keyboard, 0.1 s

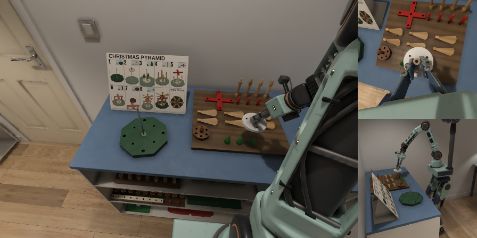R 320 509 463, -16 89 42, 93 0 36, 19. Base. Head 5 48. Camera 680, 0 74 67, 100 0 0

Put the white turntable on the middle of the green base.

> a27 r6 w1 q4 x19
